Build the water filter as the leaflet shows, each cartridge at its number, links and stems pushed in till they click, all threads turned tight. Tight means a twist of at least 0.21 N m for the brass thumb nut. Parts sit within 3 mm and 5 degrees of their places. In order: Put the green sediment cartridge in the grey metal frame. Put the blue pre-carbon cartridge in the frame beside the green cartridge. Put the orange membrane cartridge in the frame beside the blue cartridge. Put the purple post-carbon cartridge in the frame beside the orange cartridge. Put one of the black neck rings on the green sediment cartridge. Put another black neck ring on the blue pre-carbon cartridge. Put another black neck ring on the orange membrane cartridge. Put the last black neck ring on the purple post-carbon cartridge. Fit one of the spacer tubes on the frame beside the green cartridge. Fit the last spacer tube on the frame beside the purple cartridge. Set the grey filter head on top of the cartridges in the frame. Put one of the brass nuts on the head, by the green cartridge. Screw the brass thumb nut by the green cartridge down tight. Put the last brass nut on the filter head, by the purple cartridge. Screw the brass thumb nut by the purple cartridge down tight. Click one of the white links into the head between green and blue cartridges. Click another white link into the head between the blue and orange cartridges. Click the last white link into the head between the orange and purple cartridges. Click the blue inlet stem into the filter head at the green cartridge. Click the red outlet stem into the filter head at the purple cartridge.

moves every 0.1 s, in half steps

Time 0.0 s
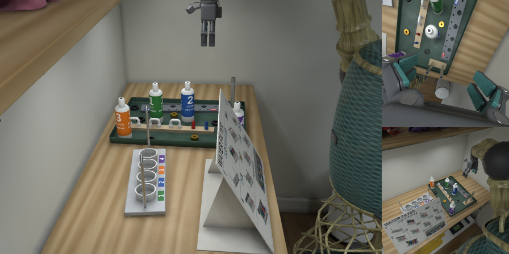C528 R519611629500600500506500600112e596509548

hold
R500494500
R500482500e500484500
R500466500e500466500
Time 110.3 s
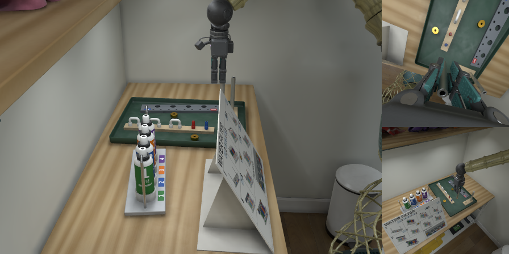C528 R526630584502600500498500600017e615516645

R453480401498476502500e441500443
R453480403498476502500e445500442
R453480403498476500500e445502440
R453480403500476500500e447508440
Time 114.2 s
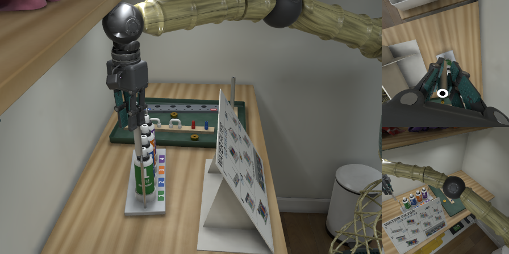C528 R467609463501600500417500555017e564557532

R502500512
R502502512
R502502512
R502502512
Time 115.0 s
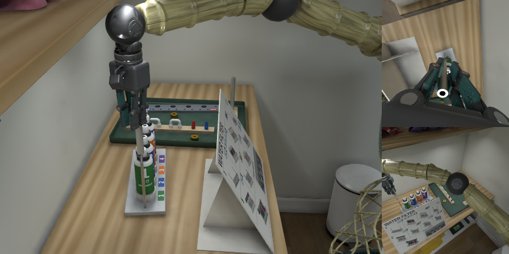C528 R467611467501600500417501555017e564554538

R500504500
R502504500
R502504500
R500506500
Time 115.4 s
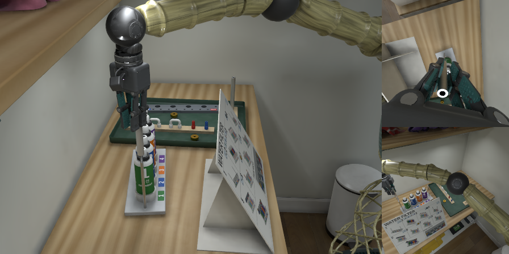C528 R467612467501600500417500555017e564554538

hold
R500508498
hold
hold
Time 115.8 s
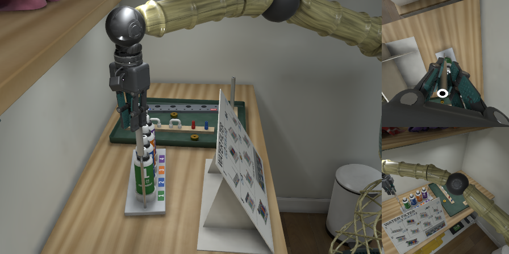C528 R467612467501600501417500555017e564554538

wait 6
R500506500
R500504500
R502500498
R502498498
R502496498
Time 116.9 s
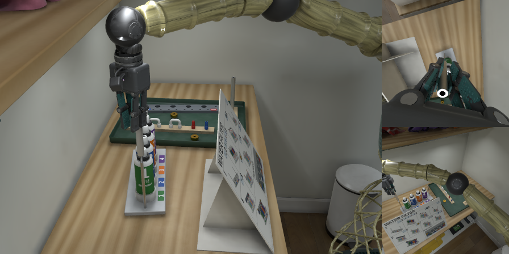C528 R467612466501600500417500555017e564554538

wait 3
R500500500
hold
hold
R500500500
R500502500
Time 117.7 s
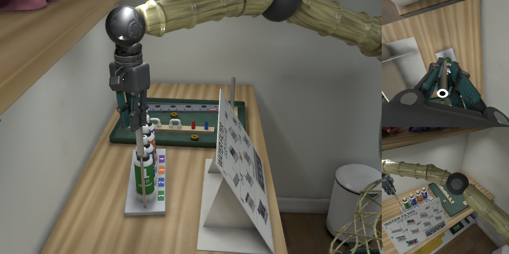C528 R467612467501600500417501555017e564554538

R500504500
R500504500
R500504500
R500504500
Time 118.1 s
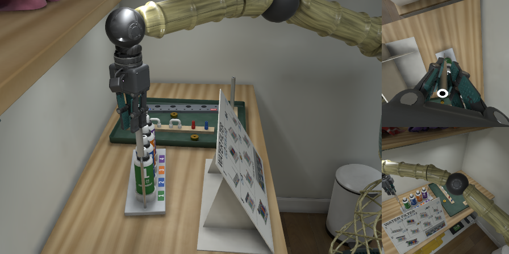C528 R467613467501600500417501555017e564554538

hold
hold
R500500500500500502500
hold
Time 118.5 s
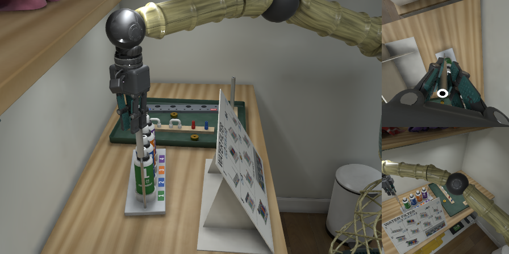C528 R467613467501600500417500555017e564554538

hold
R500510500
R500522500
R500542500e490516512
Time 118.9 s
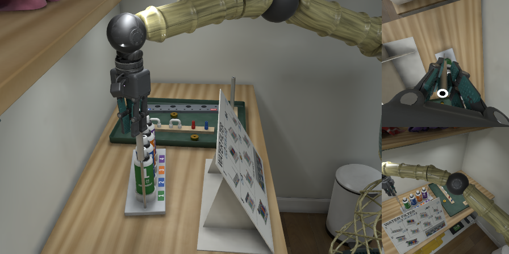C528 R467615466500600500417500555017e563555538

R500556502
R500572500
R500578500
R500582500
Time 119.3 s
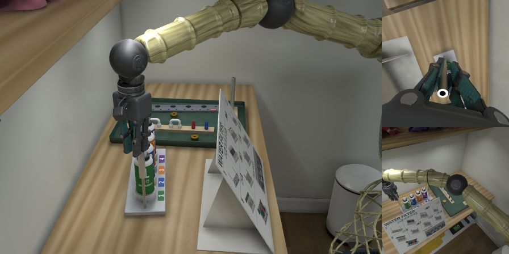C528 R467632467500600501417500555017e561560541

R500582500
R500580502
R500578502e485538507
R500566500
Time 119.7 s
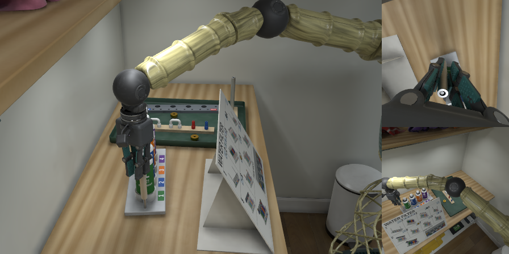C528 R468649467500600501417500555017e558567542

R500552500
R500534500
R500522502
hold
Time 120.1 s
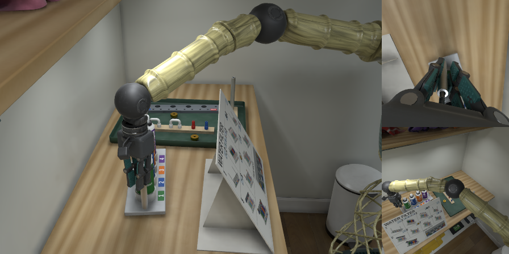C528 R468656467500600501417500555017e557571542

hold
R498502500500500500510
R498502500500500500509
hold
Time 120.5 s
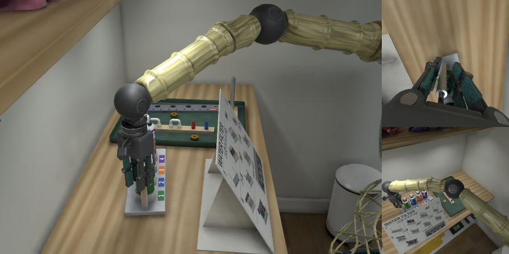C528 R467657467500600501417500556026e557571541

hold
R502496500
R502484500
R500470500
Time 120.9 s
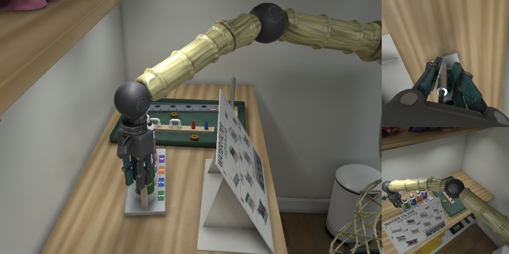C528 R467655467500600501417500555026e557571542

R500444500
R502424500
R505412503
R506416511500500498516e509462514
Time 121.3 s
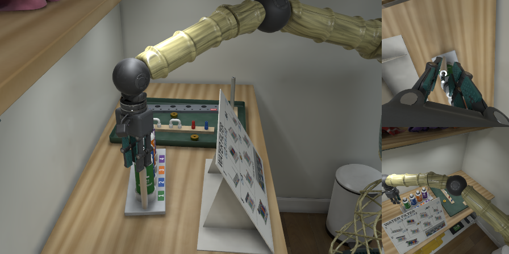C528 R468639467500600501417500555026e559563542

R509428523e508460529
R516442536e509452543
R525450552500504500500e511440561
R530458565500510500500e514438577
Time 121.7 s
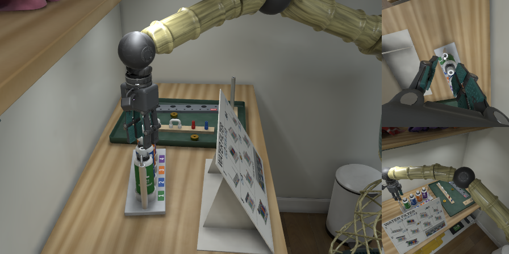C528 R472627476500600500418500557042e562552551

R535472581500514500500e516440589
R539484590500520498500e521442594
R542494595500528498500e526446595
R545498597500532498500e527450592
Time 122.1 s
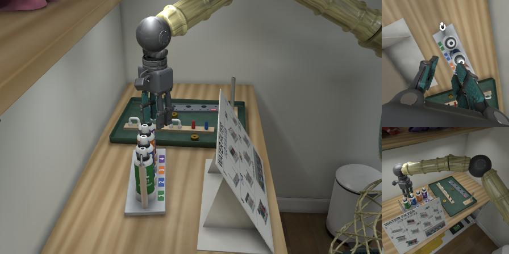C528 R480624495500600500429500570042e566539571

R545504599502532498500e531454590
R545506599502534498500e536456584
R545506601500534500500e537460582
R545504601500534500500e541462581
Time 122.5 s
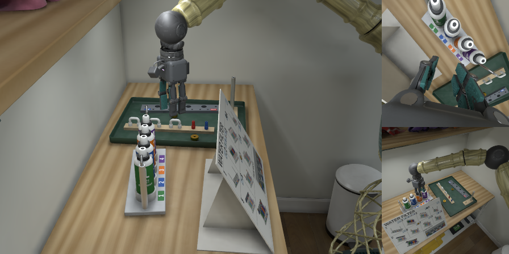C528 R490625517499600500448500586042e574529591

R545504599500534498500e542466575
R545506599500534498500e544470573
R543506599502534498500e547472570
R543504601502534498500e549472568
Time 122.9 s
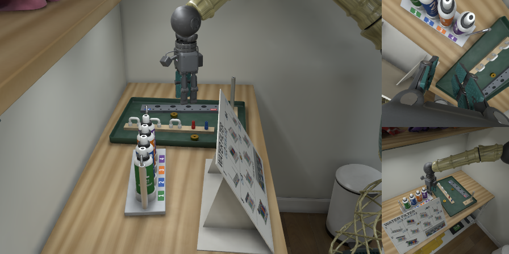C528 R500626538500600500472500596042e584522607

R545504599502532500500e550474565
R545504599500532500500
R545504599500534498500
R545504599502534498500e553482558
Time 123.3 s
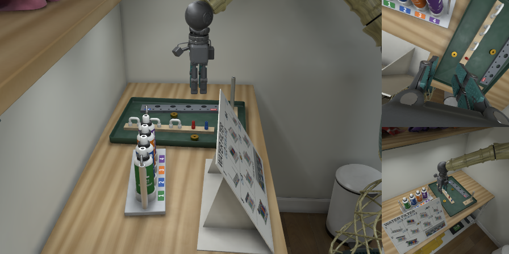C528 R510627560500600499497501600042e596516621

R545506599502534500500e555484558
R543504597502532500500e556486556
R543504599500534500500e558488553
R545504599500534498500e560490553
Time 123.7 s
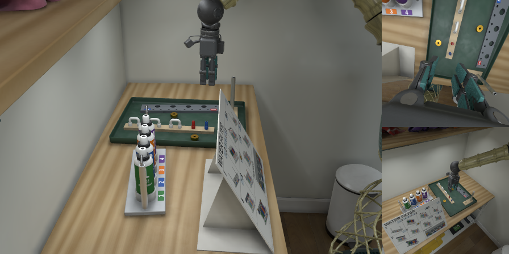C528 R519628582500600499522501598042e609513634

R545504599502532498500e560492551
R545504599502532500500e561492547
R543504599502534500500e562494544
R545504597502534500500e562496542
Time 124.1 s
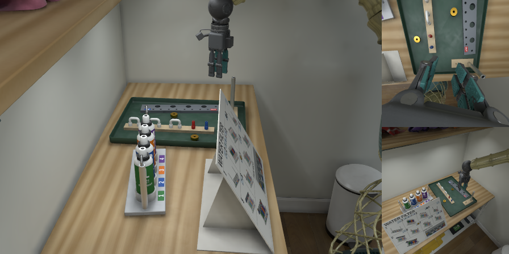C528 R529630603500600499545501589042e622512646

R545504599502532500500e562500542
R545504599502526498500e561502540
R543506599502520498500e560506541
R539512592502514500500e553510540
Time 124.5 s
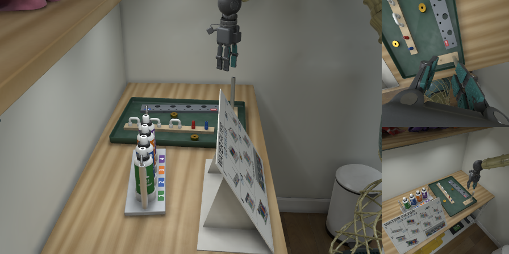C528 R538631624500600499560501580042e636513656

R531526569502508500500e533514530
R520538545e510516518
R508536521e493512507
R501524506e488506500
